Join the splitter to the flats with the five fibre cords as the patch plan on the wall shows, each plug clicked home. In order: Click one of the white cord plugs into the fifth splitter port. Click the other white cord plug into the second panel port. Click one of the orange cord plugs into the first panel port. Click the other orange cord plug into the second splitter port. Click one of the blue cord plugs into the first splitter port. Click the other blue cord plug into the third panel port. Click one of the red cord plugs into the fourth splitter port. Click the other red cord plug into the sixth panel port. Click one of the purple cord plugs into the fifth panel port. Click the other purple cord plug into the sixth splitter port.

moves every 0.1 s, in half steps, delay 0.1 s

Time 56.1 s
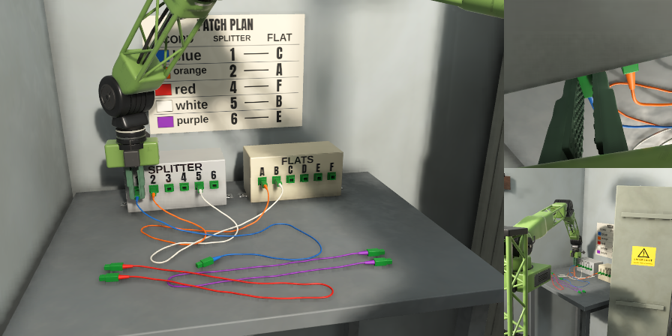C519 R430604487500600500598500518011e499472425

R496500514
R496500518
R496500520
R494500520
R496500516
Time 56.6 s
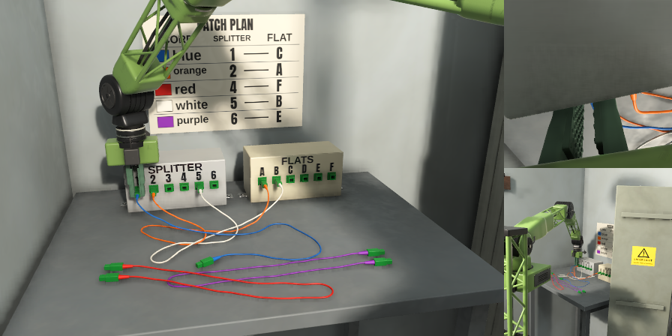C519 R429604490501600499598499518011e500476427

hold
hold
R496500508
R498500502
R500500500
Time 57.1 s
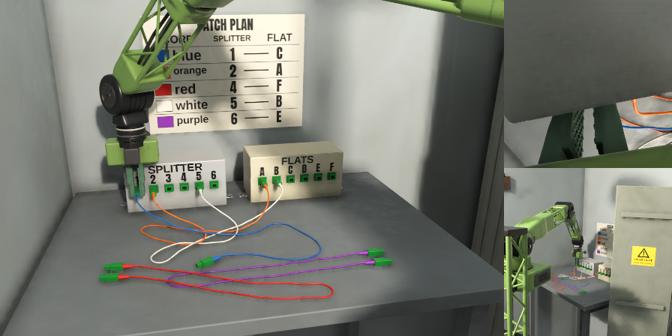C519 R429604490501600499598499518011e500476427

R500500500
R502500500
hold
hold
R502500500500500500515
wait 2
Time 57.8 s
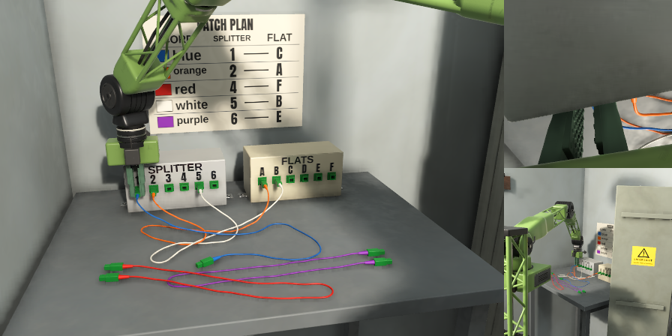C519 R429604491500600500598500519012e500475427

hold
hold
hold
hold
R502480492
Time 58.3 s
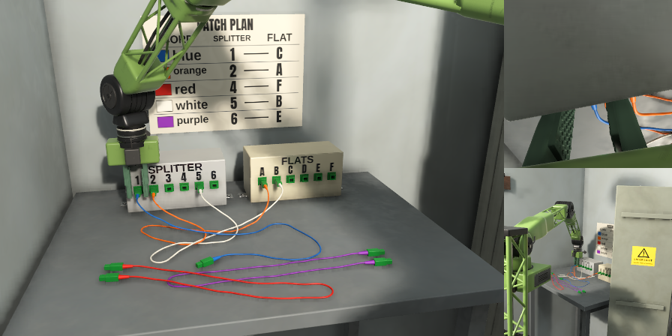C519 R430604490500600500598500519026e500475427

R506460482500496500500
R515454470500484500500
R527468461500472500500
R533484461500464500500
R535494463500462500500
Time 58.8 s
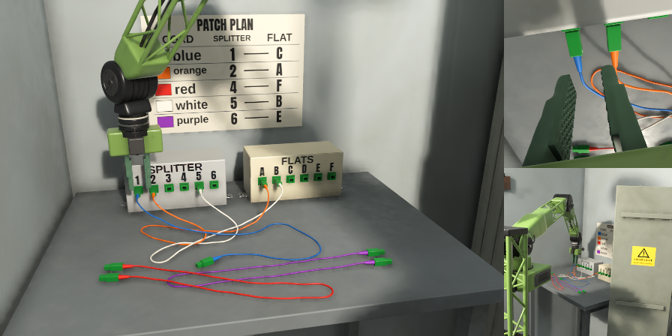C519 R434596483500600501594500533026e501463423

R533502465500462498500
R533504467500462498500
R533502465500460500500
R533504465498460500500
R531504467498462498500
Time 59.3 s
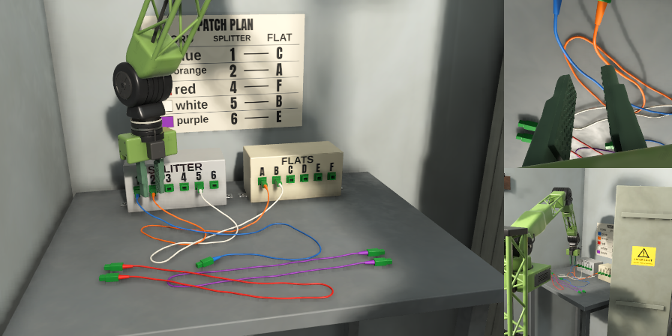C519 R443596474500600501576500565026e504451420

R533504467500462498500
R533504465500462500500
R533502465500462500500
R533502465500462500500
R531504465500462498500
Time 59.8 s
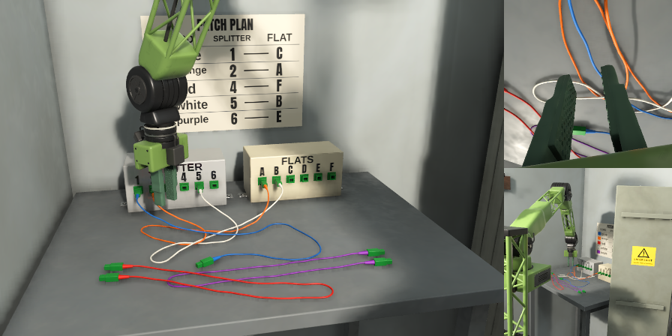C519 R452597465500600501548499588026e506444417

R531502467498462498500
R533504467498462500500
R533504467500462500500
R533502465500462500500
R531502465500462500500
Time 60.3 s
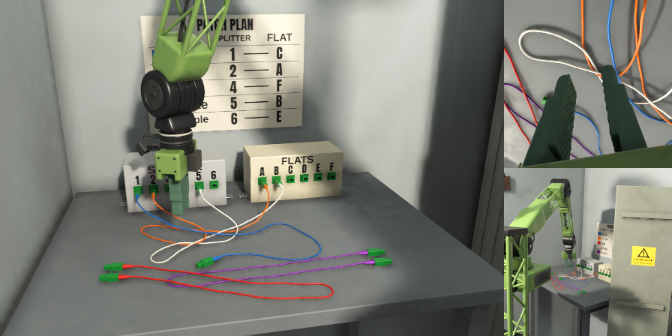C519 R461598455500600501513499599026e507438415

R533502465500462500500
R533504465500462498500
R533506465500462498500
R533504465498460500500
R533502467498462500500
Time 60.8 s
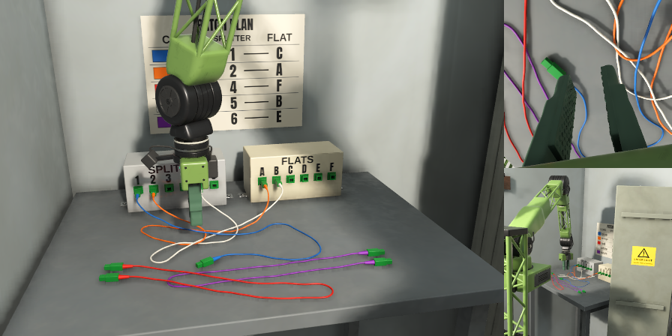C519 R470599446500600501477499597026e509433412

R529502471500466498500
R523504473500470498500
R520502478500476500500
R516502486500482500500
R510500492
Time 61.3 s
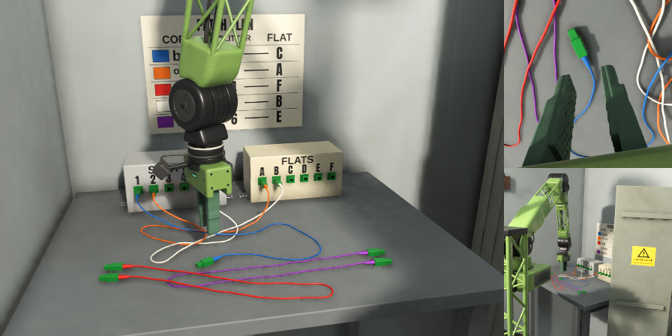C519 R477600439500600501450500587026e509430411

hold
R500500500
hold
R498504500500498500500
R496516496500492500500
R492532494498486500500
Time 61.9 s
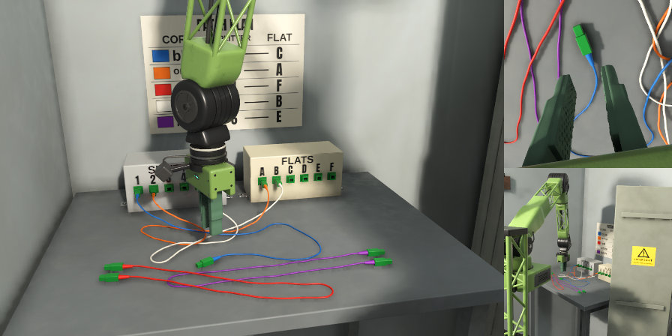C519 R477600438500600500448500585026e509429410

R488546494498484500500
R490552494500486500500
R494550494500492500500
R498544498
R500532500
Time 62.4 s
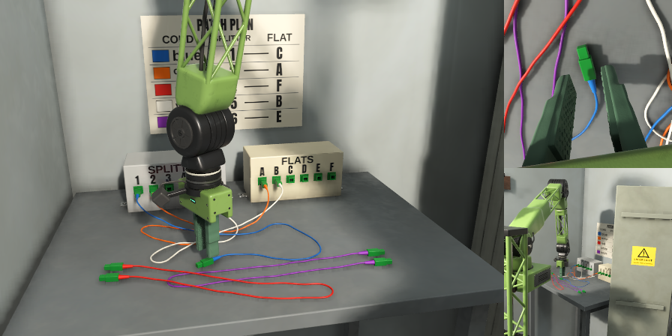C519 R475612436501600500438501579026e504439412

R500522500
R500510500
hold
hold
R500500500500498500474
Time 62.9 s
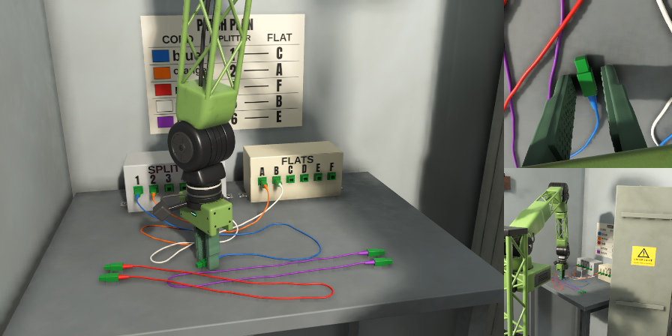C519 R475617436500600499438501579026e503444414

R500502500
hold
hold
hold
hold
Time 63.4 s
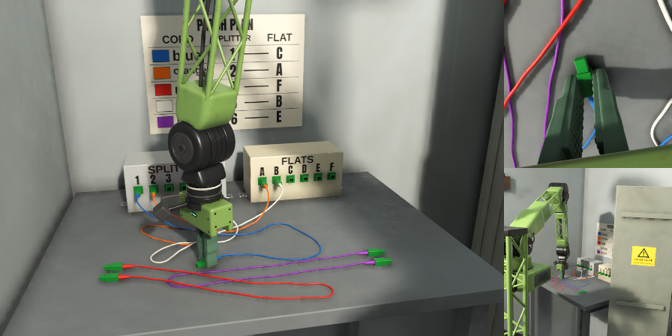C519 R475617436500600499438501578011e503444414

hold
hold
R500478502500506500500
R502456504500514500500
R508442510500524502500
R516446520500532500500
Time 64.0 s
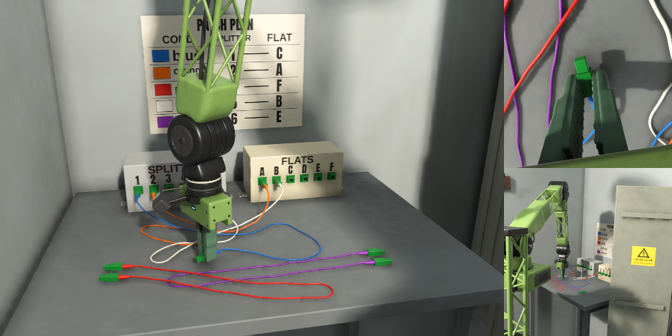C519 R475613437500600500441500581011e504440413

R525460529500536500500
R529472533500538500500
R531486537500538500500
R533492539500536500500
R535494539500536500500
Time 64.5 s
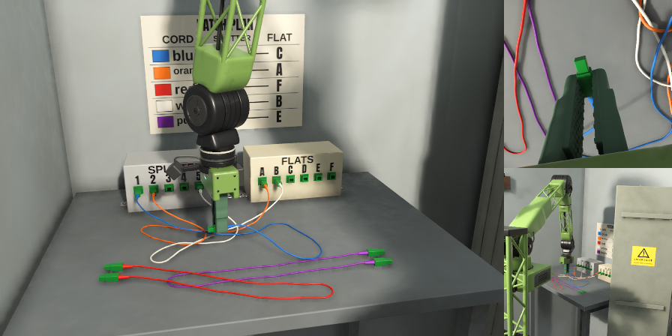C519 R482603445500600500471500596011e513432416

R535494539500538500500
R535496541500538500500
R535496541500536500500
R535496539500536500500
R535496539500538500500
